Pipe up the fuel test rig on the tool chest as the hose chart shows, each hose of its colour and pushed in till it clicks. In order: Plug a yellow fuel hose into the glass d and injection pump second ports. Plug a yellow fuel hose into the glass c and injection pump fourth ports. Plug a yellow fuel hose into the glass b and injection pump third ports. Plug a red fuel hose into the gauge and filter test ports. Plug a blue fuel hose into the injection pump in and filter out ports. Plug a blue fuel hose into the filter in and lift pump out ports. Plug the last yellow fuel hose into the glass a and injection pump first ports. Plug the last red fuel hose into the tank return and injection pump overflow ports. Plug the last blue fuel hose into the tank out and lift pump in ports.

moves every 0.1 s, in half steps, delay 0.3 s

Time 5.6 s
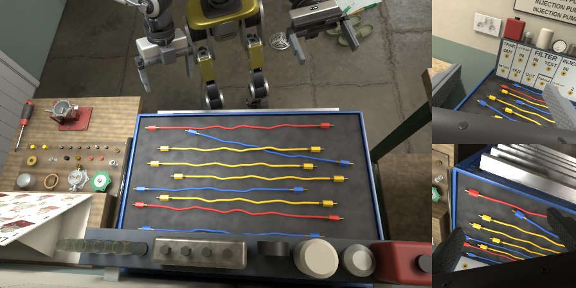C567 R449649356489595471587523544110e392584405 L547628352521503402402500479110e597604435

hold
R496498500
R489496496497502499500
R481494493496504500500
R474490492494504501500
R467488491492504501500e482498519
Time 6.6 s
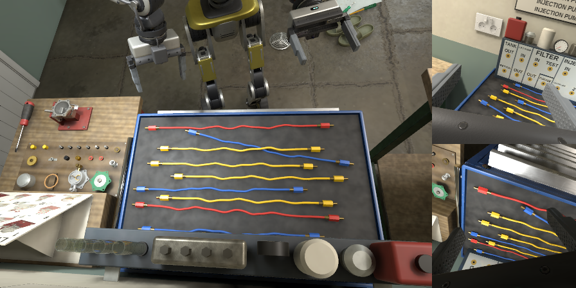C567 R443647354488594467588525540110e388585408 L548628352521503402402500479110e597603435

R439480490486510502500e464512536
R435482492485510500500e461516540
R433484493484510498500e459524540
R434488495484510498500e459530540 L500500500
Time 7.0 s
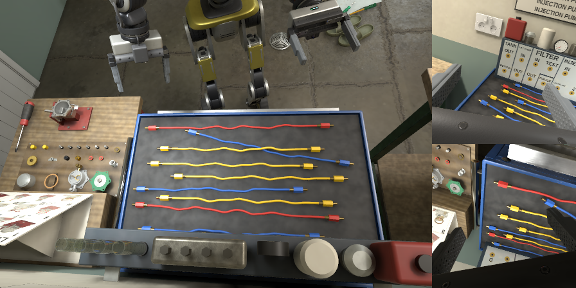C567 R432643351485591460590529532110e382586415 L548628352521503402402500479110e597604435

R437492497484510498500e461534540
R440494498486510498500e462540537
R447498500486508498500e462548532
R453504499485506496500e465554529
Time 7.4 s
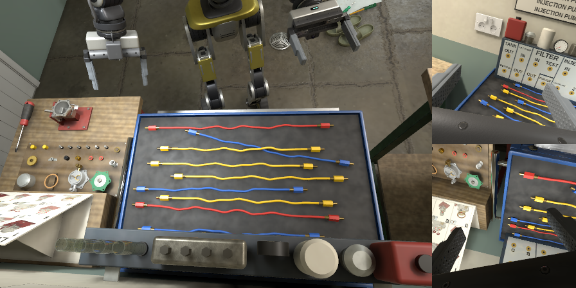C567 R418640350483586451592531522110e373591424 L548628352521503402402500479110e597603435

R464508499485502496500e467560524
R476510495484500494500e472568515
R490512493484498494500e477568508
R504512489483494497500e484568498
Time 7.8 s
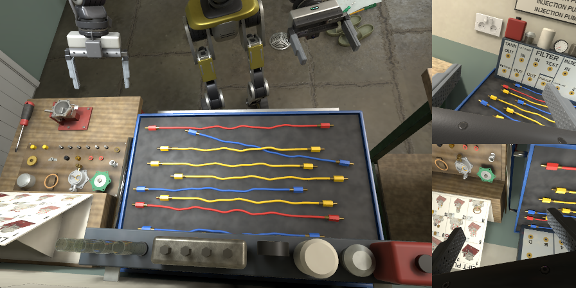C567 R406639350482580443594530513110e364602431 L548628352521503402402500479110e597603435

R518512485484488498500e490570487
R527514481486482502500e495568478
R534516478488476512500e503564472
R539520476491468524500e506558464
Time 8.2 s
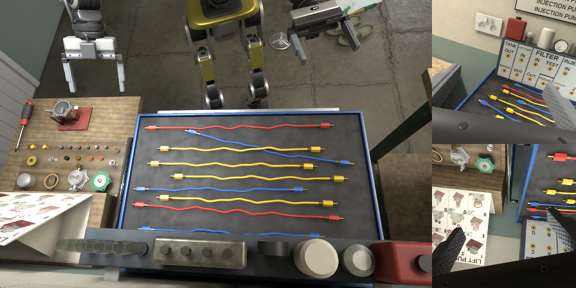C567 R404642348487573433595528512110e359617433 L548628352521503402402500479110e597604435

R543522474492460532500e512554457
R551520473493456538500e516536458 Le501504502
R558514474490456542500e519526454
R565508475489456544500e522518451
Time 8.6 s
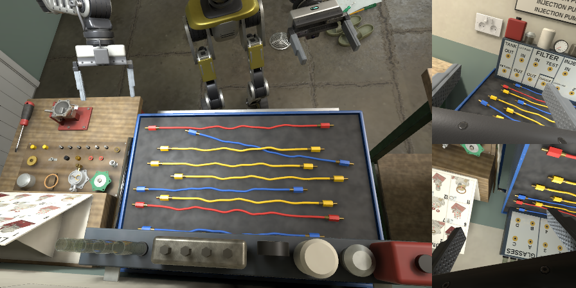C567 R411645344494566425589538526110e359630427 L548628352521503402402500479110e597603435

R572506479488454547500e525512449
R574498480485454550500e527504448
R576492483484454553500e533500446
R578486487481456555500e533492448
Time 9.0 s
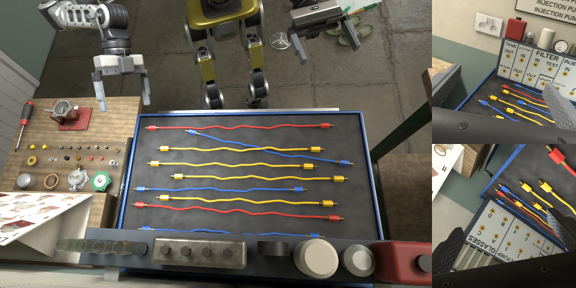C567 R423649338500560420561563548110e364637417 L548628352521503402402500479110e598603435

R577484490479458556500e531478453
R574480493478460558500e532470455
R571478497476462559500e534470458 Le500504500
R565478499474464560500e534468463 Le501504502
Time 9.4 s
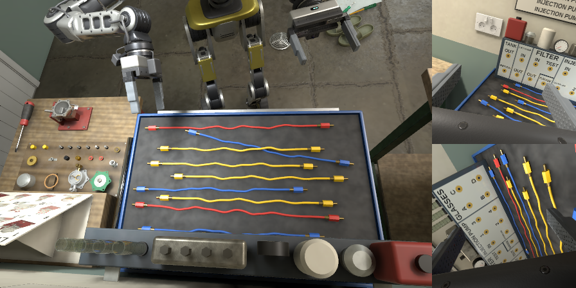C567 R439647334506551414513585552110e371637405 L548628352521503402402500479110e597604435

R560476502474468558500e530464469
R554474504473472556500e532456473
R548476505473474556500e528456479
R541476503474478554500e528456483
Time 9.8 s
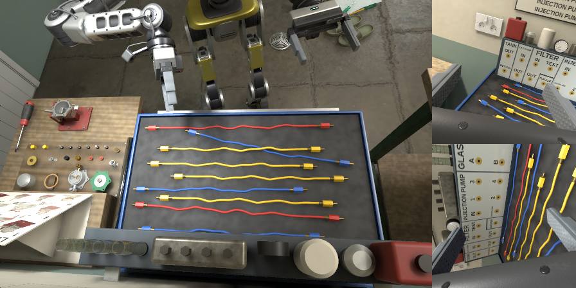C567 R455642333511539409462586533110e378630396 L548628352521503402402500479110e598604435

R537478503475480551500e525460487
R532478503475484551500e526458488
R527480506475486546500e524458494
R522482505478488543500e521460497
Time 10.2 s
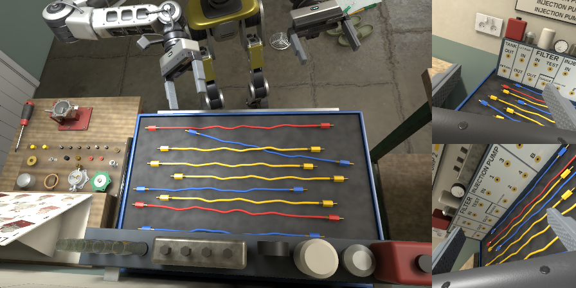C567 R465637334516526405425566506110e385621391 L548628352521503402402500479110e598604435

R517482503480490538500e520462500
R512484503483494534500e517468499
R510486502485494529500e514472502
R510488502486496526500e512476501
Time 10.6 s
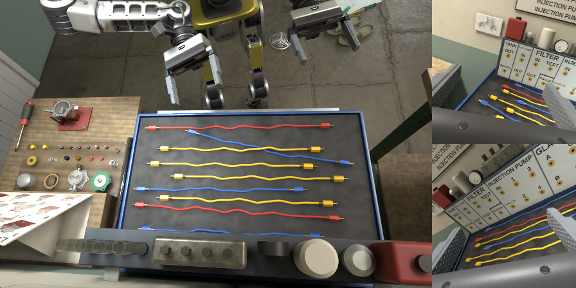C567 R471633335519514403407534487110e390612389 L548628352521503402402500479110e598604435

R507490501488496521500e510482502
R504494500491498515500e507486501
R503496501494498511500
hold
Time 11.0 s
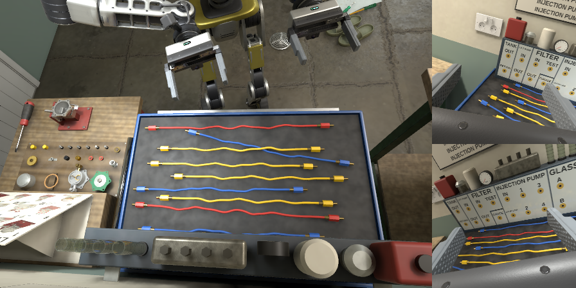C567 R474629335521507402403510480110e393606389 L548628352521503402402500479110e598604435

R500498500499500503500
hold
R500500500
hold
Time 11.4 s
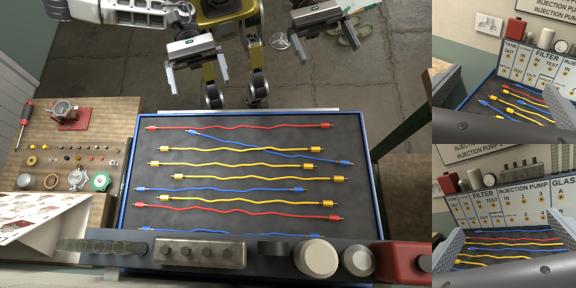C567 R475628335522504403402500478110e394604390 L548628352521503402402500479110e598604435

B501500501
B508500509
B521500524
L503502497501498502500 B535501542
R506504493 B547503555
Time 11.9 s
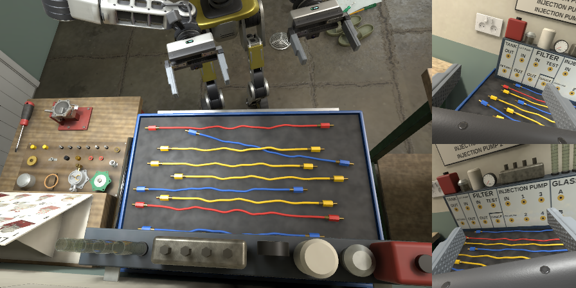C567 R475628335522503403402500478110e394604390 L548628352522503402402500478110e598604435

L504502498 B554503564
L504502500 B557503567
B555503566
B549503558
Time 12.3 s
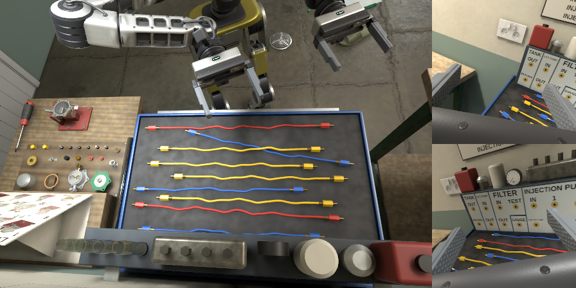C567 R498628320535504406406500465110e408604367 L568628346535504406406500465110e604604435

B539502547
B526501531
L495496502 B511501513
R493498503 L494496501 B501500496
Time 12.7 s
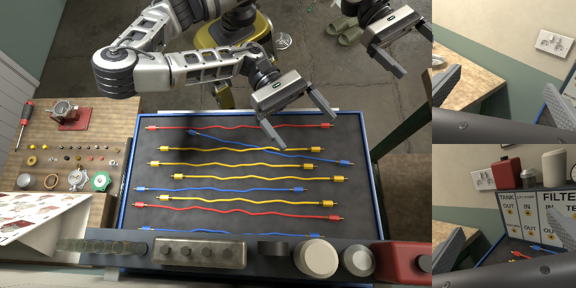C567 R534629303551504414414500448110e437604332 L598629342552504415414500448110e617604437

B498500480
B499500466
R498502496 L500502496 B500500453
R499500498 L499502498 B501500443
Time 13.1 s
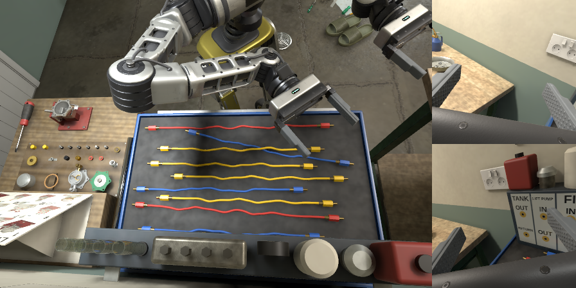C567 R539628301554504416416500446110e446604324 L602628342554503416416500446110e621604437

L496500500500502500500 B501500435
R497500499 L497500499 B501500429
B500500426
B500500427
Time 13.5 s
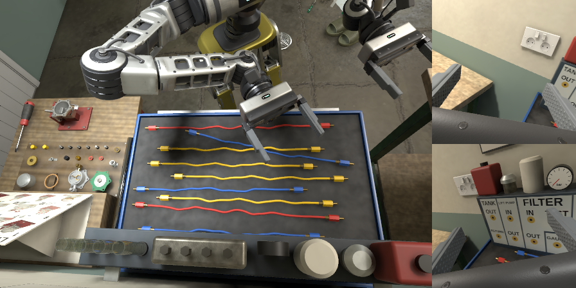C567 R519628297541504409409500459110e431604332 L587628327541504409409500459110e620604421

B500500431
B500500437
B500500446
B500500458
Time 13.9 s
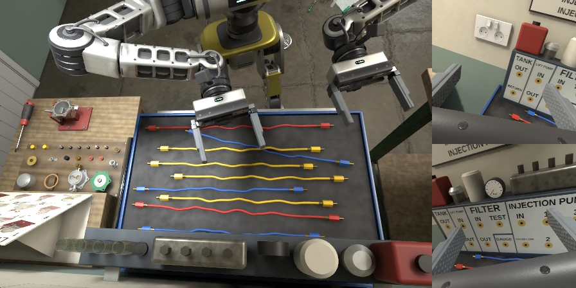C567 R488628295520504402402500480110e411604349 L562628310519504402402500481110e615604395

R503498501 B500500472
L503500501 B500500486
R504500498 L504500500
hold
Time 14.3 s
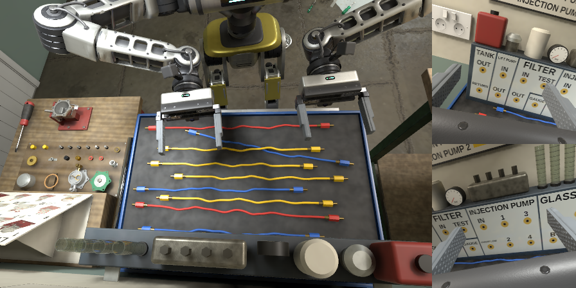C567 R468628299505504400400500495110e398604365 L543628302505504400400500495110e607604377

R502500499
hold
hold
R497508499503508497500 L504508498503492503500
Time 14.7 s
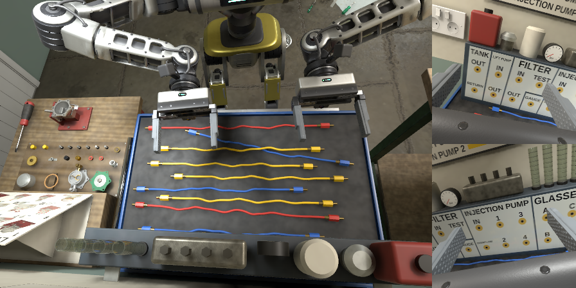C567 R467628299504504400400500496110e397604367 L542628302503504400400500497110e606604375

R493518499506518493500 L507518497507484506500
R487530499511530491500 L513530494511474510500
R480538500514540487500 L521538493513464514500
R477546502517546484500 L525544491516458515500
R474548501516548482500 L525548491516456515500
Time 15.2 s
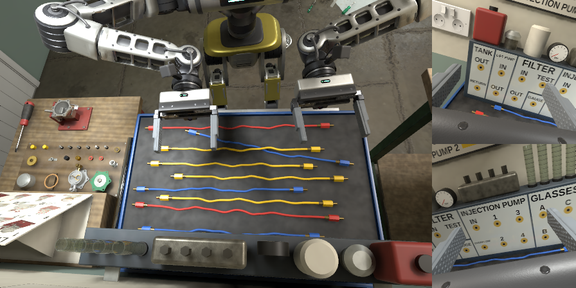C567 R466630299498506400400502503110e400604365 L542630301509506401400498491110e604604373

R474546501517550484500 L527548492516456517500
R475546503517550484500e550512471 L527546492518456516500
R476548504517548484500e550496480 L527546492518456516500
R475548503517548484500e546490486 L527548492516456517500e463512477
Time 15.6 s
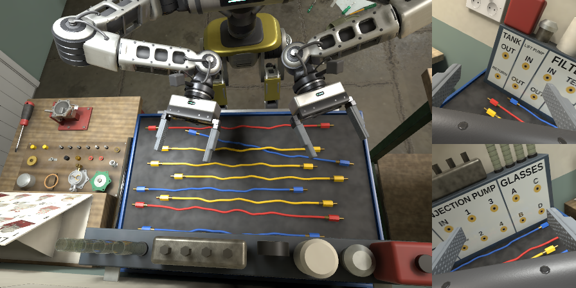C567 R461639299468519407407511535110e410607356 L547639299536519408408490462110e595607364

R475548503519550483500e543492489 L527548492516458517500e461496482
R475546503518550481460e540494491 L527546492517458514460e460488485
R475546503516548482460e535496491 L525546493518456516460e458494486
R477548504517548484460e535500491 L521546493516456517460e456496485
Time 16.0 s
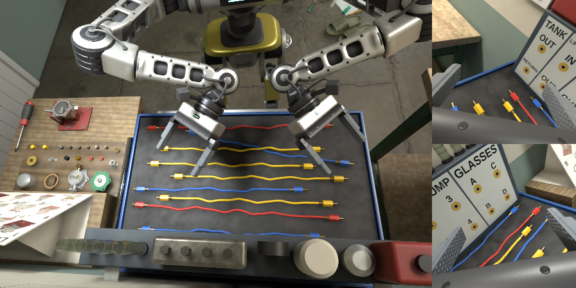C567 R455650300440535428428515567110e421608351 L553650298559536428427486433110e587611358

R484548503519548483482e540504491 L517548494516458517488e458504484
R490548502516548482500e540508491 L513548494516458517500e461522482
R496546502516546482500e535526486 L506546495516458517500
R501542502515544484500e531536486 L498542496516460515500
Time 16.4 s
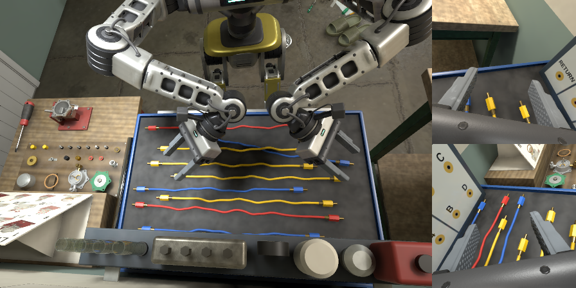C567 R450660300424551459459513591068e429607349 L559660296574551456455489412062e578609354

R503534501512534488500e524534489 L497534497512470512500
R503522501507522492500e516530491 L497522499508480507500
R503510501505512496500e507516497 L498510501503490503500
hold
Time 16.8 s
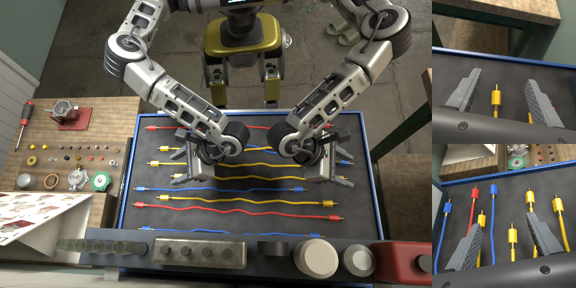C567 R449670301423564493494504600059e437612346 L560670295576564487485497401060e569616350

R500500500
hold
hold
hold
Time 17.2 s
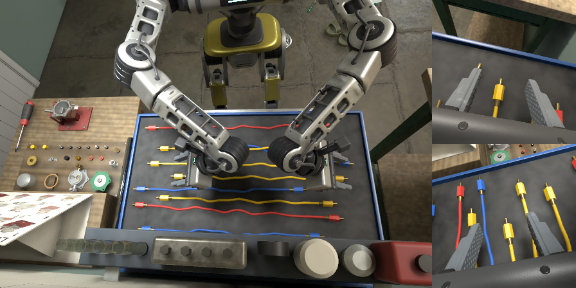C567 R449673301426567505506500600059e440616345 L560673295574567496495500400060e566620349

R497510499500500500462 L499510498500500500462
R496522500 L497522499
R496534500500498500500 L496534500
R496540500 L496540502
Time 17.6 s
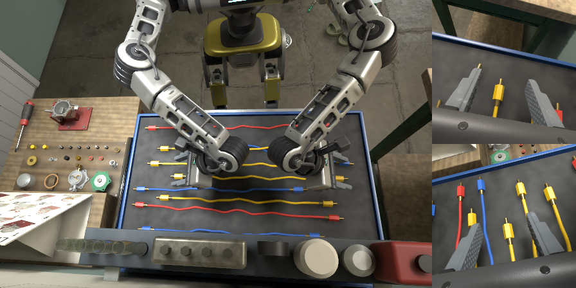C567 R449673301426567504506500600057e439616345 L560673295574567496495500400060e566619349

R496538500 L496540502
R497532499 L498532501
R500524500 L500522500
R500516500 L500514500
